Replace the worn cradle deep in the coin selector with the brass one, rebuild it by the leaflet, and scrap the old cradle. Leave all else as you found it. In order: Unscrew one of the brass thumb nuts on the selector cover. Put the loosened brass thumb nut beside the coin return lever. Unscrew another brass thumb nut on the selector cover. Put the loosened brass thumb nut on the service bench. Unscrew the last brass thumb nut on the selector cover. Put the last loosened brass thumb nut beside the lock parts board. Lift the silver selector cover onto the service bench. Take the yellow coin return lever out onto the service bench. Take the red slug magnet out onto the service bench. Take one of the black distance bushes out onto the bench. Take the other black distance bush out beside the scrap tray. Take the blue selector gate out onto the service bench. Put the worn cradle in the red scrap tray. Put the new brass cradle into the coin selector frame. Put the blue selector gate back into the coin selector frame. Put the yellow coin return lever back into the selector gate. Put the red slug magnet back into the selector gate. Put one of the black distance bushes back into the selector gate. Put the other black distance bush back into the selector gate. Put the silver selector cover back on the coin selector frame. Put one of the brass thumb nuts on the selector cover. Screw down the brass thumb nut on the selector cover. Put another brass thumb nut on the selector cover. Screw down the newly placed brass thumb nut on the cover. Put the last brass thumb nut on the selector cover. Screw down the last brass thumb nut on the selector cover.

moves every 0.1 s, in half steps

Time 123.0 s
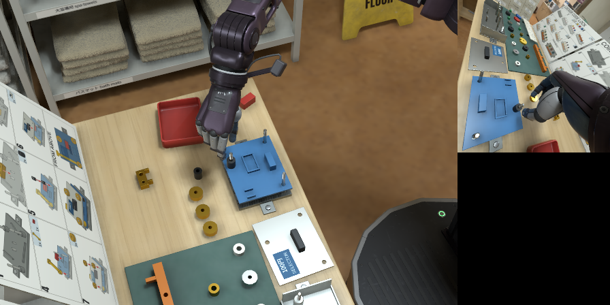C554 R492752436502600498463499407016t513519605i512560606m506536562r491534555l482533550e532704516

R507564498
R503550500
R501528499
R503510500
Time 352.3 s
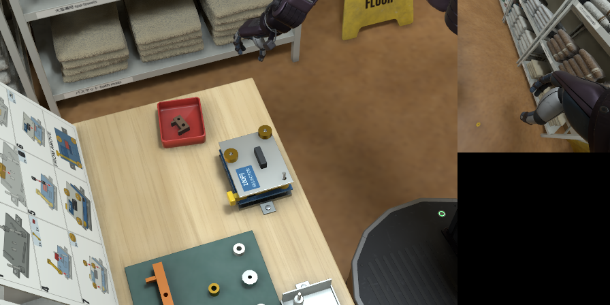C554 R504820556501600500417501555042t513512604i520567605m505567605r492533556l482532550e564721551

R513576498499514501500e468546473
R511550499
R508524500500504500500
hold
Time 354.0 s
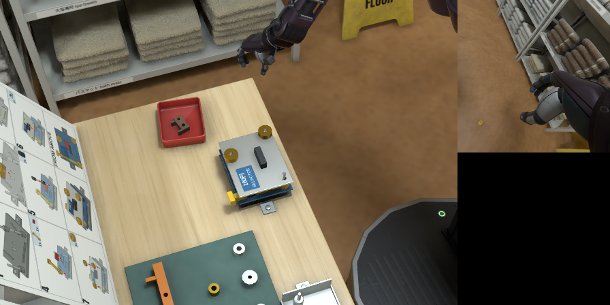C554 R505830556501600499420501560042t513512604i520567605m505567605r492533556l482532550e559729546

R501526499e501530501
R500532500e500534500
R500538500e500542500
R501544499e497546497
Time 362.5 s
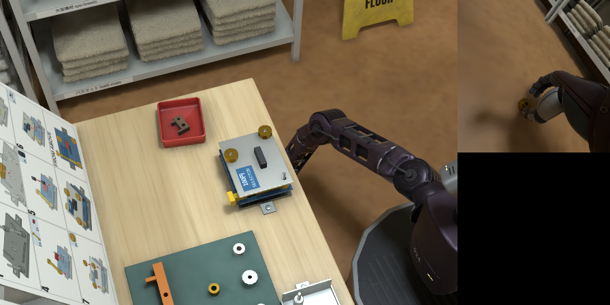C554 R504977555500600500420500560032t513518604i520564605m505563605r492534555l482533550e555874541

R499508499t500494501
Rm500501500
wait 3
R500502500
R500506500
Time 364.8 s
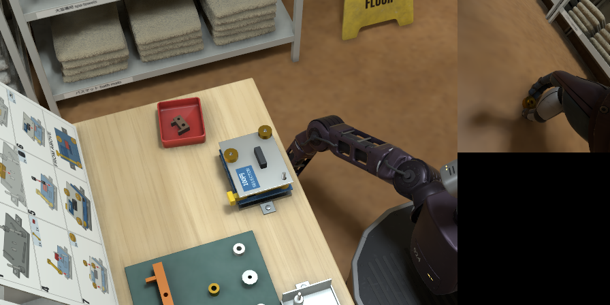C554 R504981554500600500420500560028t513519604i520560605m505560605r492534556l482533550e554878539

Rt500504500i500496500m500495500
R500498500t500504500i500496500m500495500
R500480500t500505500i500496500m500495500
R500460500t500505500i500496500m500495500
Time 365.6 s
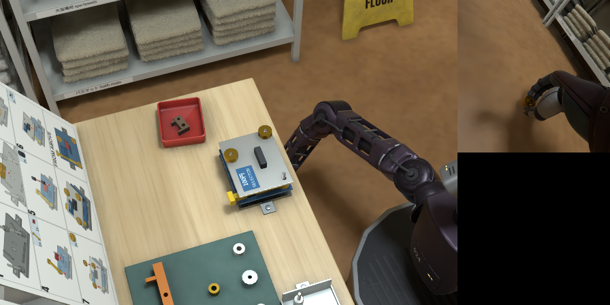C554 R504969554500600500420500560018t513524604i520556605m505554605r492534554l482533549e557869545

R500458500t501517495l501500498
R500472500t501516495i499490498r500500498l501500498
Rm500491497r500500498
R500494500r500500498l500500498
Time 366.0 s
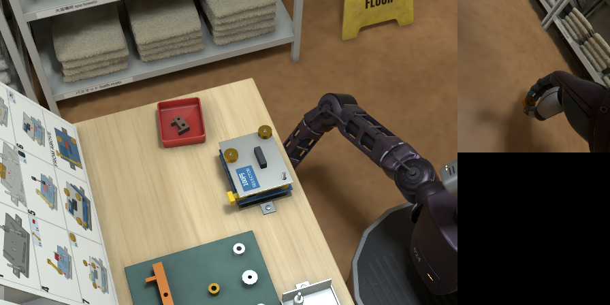C554 R504964554500600500420500560017t513524604i520555606m505554605r492534552l483533547e560865548

hold
Rr500500498l500500498
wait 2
R500496500i498491497r500501498l500501498
R500488500e501492501
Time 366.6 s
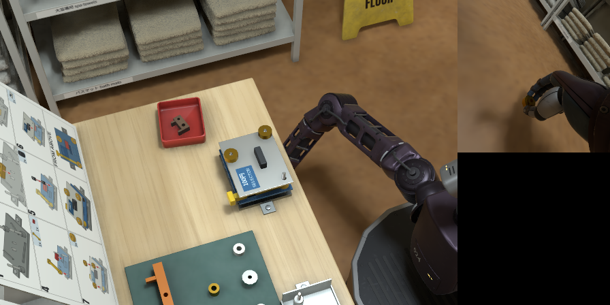C554 R504964554500600500420500560017t513524604i520555606m505553605r492534549l482534544e561865548

R500474500e501478501
R500458500e504466501
R500448500m500492497r499501499l500501499e506454503
R500444500e503450503
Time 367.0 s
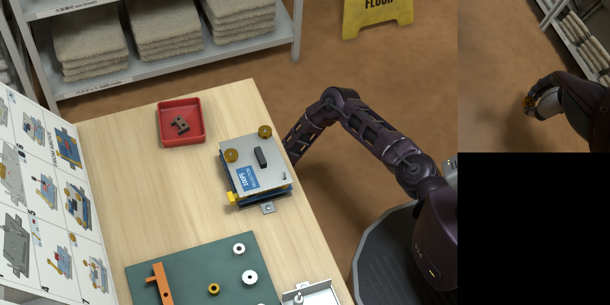C554 R504957555500600500420500560017t513524604i519555605m505553605r492535548l482535543e562858548

R499452499e500454500
R500458497e499460499
R501458499e499458499
R500452500e500456500
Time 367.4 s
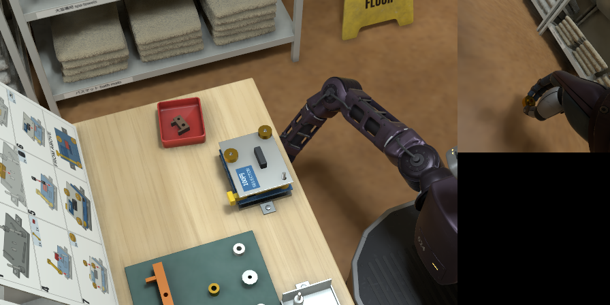C554 R504947554500600500420500560017t513524604i519555605m505554605r491536547l482535542e562849549

R500454500e500456500
R500456500e499458499
R500458500e497460497
R500452500e499456499
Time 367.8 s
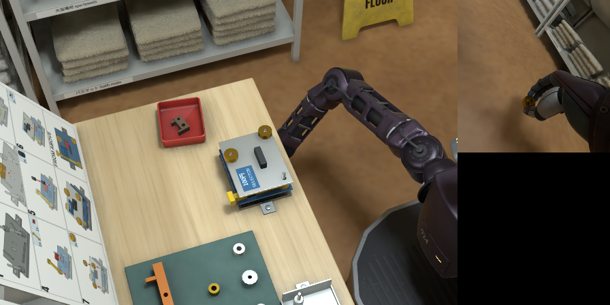C554 R504939554500600500420500560017t513524604i519555605m505554605r491536547l482535542e562840549

R501450499e500452500
R501452499e500454500
R500454500e499456499
R500460500e494458495
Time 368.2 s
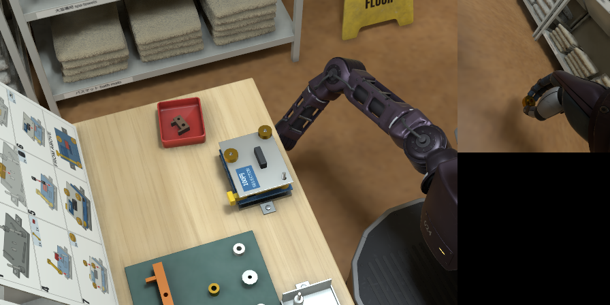C554 R504929554500600500420500560017t513524604i519555605m505554605r491536547l482535542e562831549

R500472500e491468492
hold
R500496500
hold
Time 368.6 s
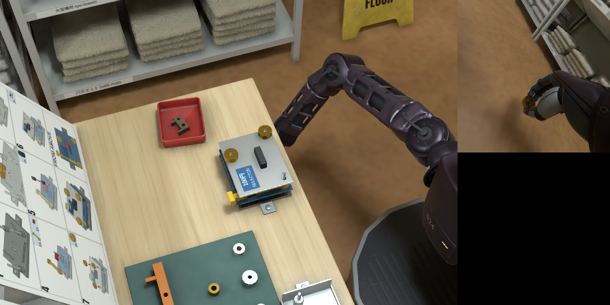C554 R504926554501600500420500560017t513524604i519555605m505554605r491536547l482535542e561827548

hold
hold
hold
R501496499
R501492499
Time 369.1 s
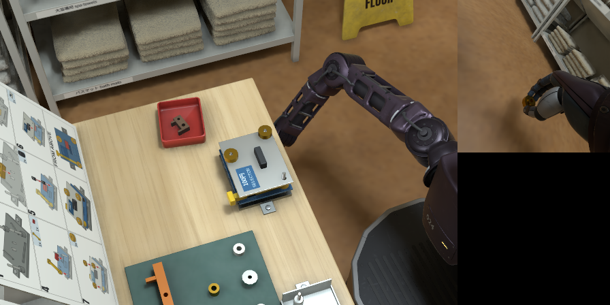C554 R504926554500600500420500560017t513524604i519555605m505554605r491536547l482535542e561827548

R500486500t500516495r500501500e500488500
R500478500e499478499
R499470499e497472497
R501464499e499466499
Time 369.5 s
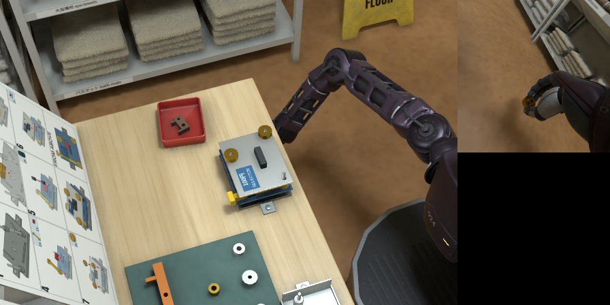C554 R504921554500600500420500560017t512524604i519555605m505554605r491536547l482535542e561823548

R500458500e499460499
R500450500e499454499
R500446500e500450500
R501440499e503446503
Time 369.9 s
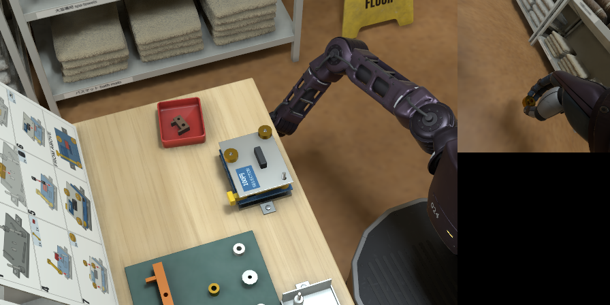C554 R504911554500600500420500560017t512524604i519555605m505554605r491536547l482535542e561814548

R501438499e504444504
R500442500e503448503
R500450500e500454500
R500454500e499454499
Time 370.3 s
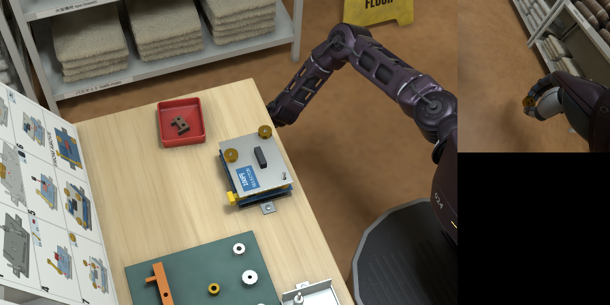C554 R504901555501600500420500560017t512524604i519555605m505554605r491536547l482535542e562803549

R501452499e499454499
R500450497e499452499
R501450499e499452499
R500450500e499452499
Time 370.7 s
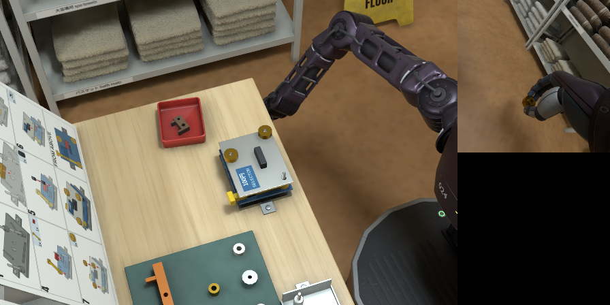C554 R504891554500600500420500560017t512524604i519555605m505554605r491536547l482535542e562794549

R500450500e500452500
R500452500e500454500
R501454499e500456500
R501456499e500458500
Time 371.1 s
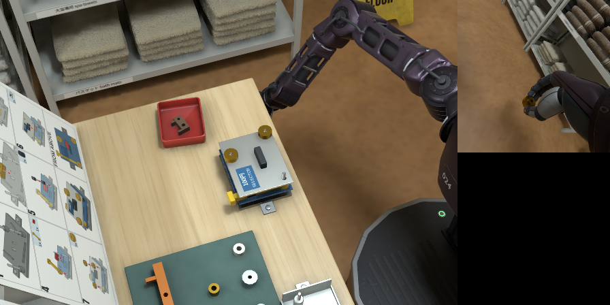C554 R504882554500600500420500560017t512524604i519555605m505554605r491536547l482535542e562785549

R501456499e500458500
R500454500e500458500
R500454500e500458500
R500458500e497460497
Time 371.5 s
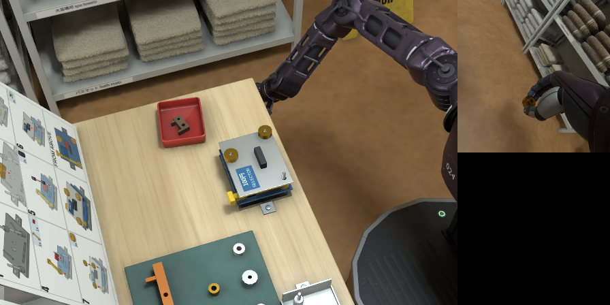C554 R504873555500600500420500560017t512524604i519555605m505554605r491536547l482535542e562776549

R501456499e497456497
R500452497e499454499
R500450497e499454499
R500450500e500452500
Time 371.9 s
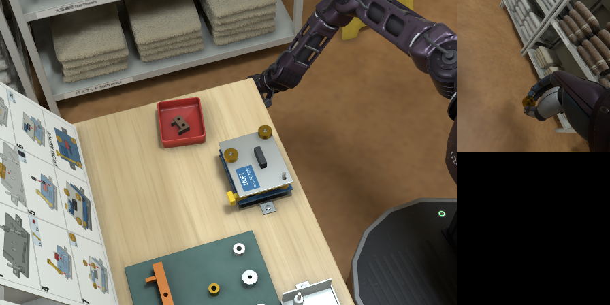C554 R504864554500600500420500560017t512524604i519555605m505554605r491536547l482535542e562767549

R500450500e500454500
R500450500e500454500
R501450499e500452500
R501454499e499456499
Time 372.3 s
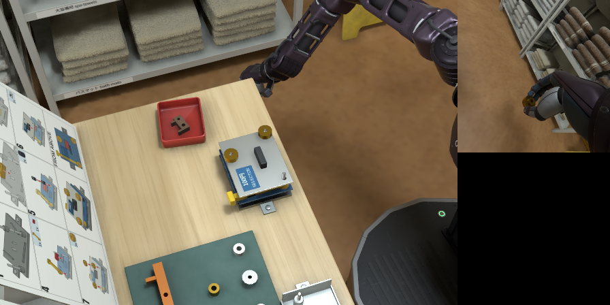C554 R504854554500600500420500560017t512524604i519555605m505554605r491536547l482535542e562757549

R500452497e499454499
R501450499e499452499
R500448497t502516495i499490497e499452499
R500450500e499452499
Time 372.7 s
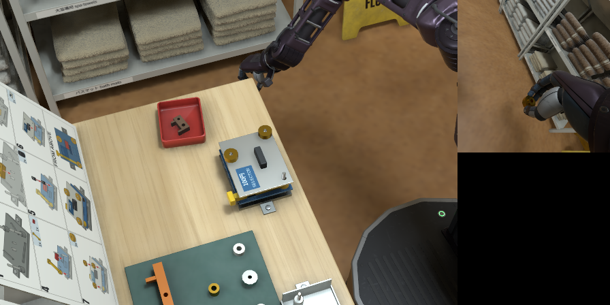C554 R504845554500600500420500560017t512524604i519555605m505554605r491536547l482535542e562748549

R500452500e499452499
R501452499e500454500
R501454499e500458500
R501454499e500456500
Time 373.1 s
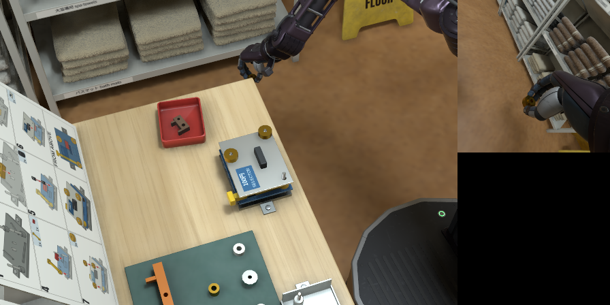C554 R504836555500600500420500560017t512524604i520555605m505554605r491536547l482535542e562739549

R501454499e499456499
R500458497e496458496
R500464500e493462493
R500472500e494470495
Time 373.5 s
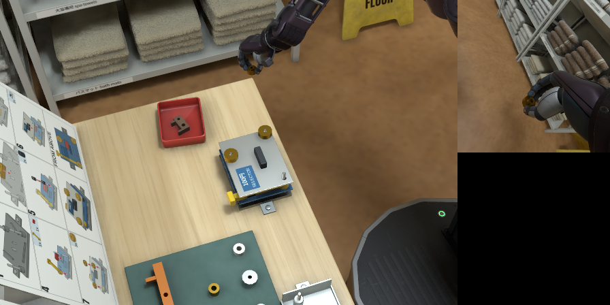C554 R504828555501600500420500560017t512524604i520555605m505554605r491536547l482535542e561730548

R501478499e499478499
R501486499e500488500
hold
hold
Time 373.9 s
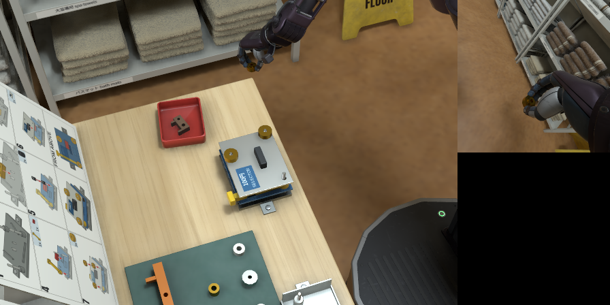C554 R504826555500600500420500560017t512524604i520555605m505554605r491536547l482535542e561727548

hold
R500492497
R497466497501496501500
R493434499501490501500
R489406498499486501500
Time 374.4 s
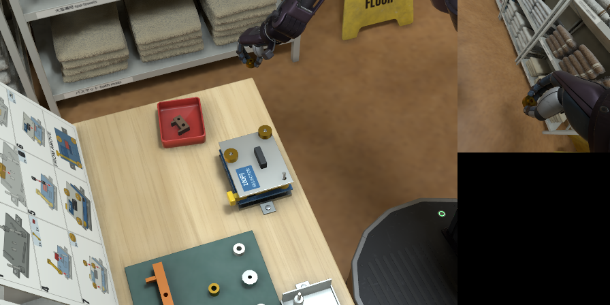C554 R503820554500600501418500557017t512524604i520555605m505554605r491536547l482535542e564724550

R489390498499482501500
R486382498500482500500
R486380498500480500500
R486382498500480500500e552480517
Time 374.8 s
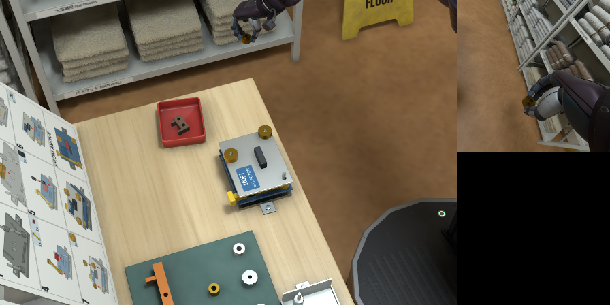C554 R500798554500600500412500547017t512524604i520555605m505554605r491536547l482535542e576716556

R487382496500480500500e547486513
R487382496500482500500e537492510
R486382495500482500500
R485386487500480500500
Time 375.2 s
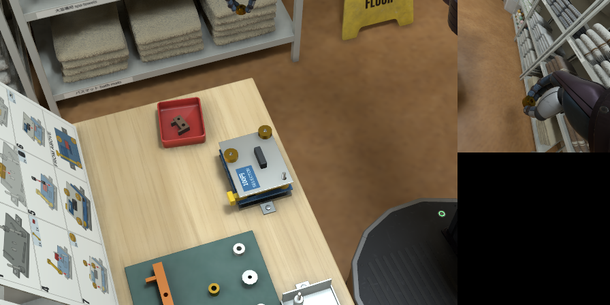C554 R498775554500600500407500536017t512524604i520555605m505554605r491536547l482535542e584714558

R482390473501476501500
R479402449501470501500
R478416426500466500500
R478442405501466499500
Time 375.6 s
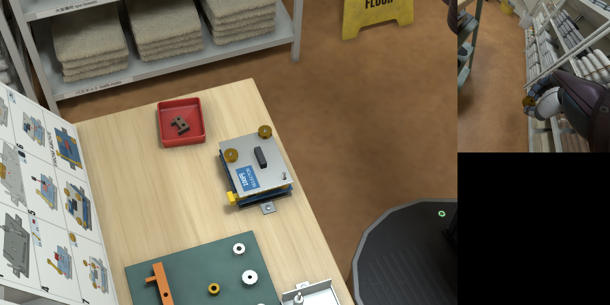C554 R494755545499600500401499517017t512524604i520555605m505554605r491536547l482535542e583713558

R478464391501466499500
R479480384500466500500
R480486382500468500500
R482488383500468500500
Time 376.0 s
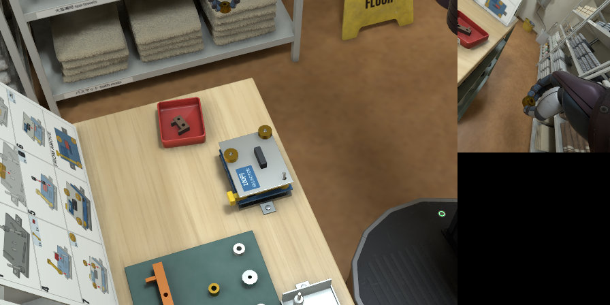C554 R490750523499600500400499494017t512524604i520555605m505554605r491536547l482535542e573713555

R480488382500468500500
R480488385497468500500
R482490383497470500500
R482492383500472500500
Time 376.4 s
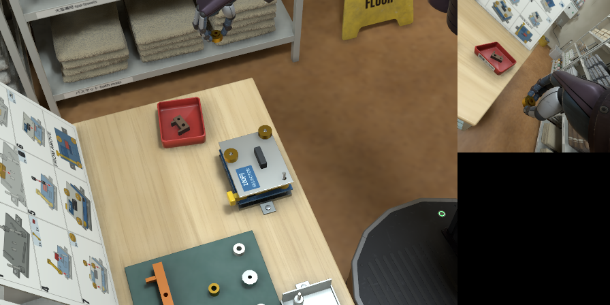C554 R485748500500600499404500472017t512524604i520555605m505554605r491536547l482535542e560715548

R482494383500476500500
R482496383500478500500
R483500382499482501500
R483502382499486501500
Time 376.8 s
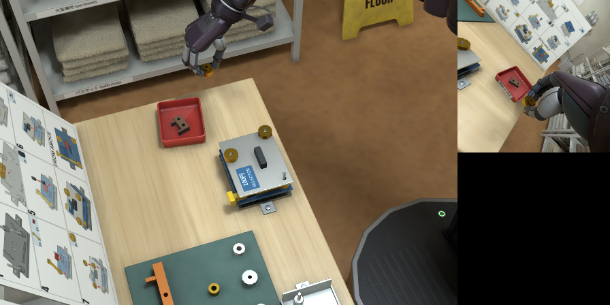C554 R481747477500600500409500458017t512524604i520555605m505554605r491536547l482535542e546716537

R483504382499490501500
R483504382500490500500
R484504383500490500500e447482419
R484504383499490501500e453480417
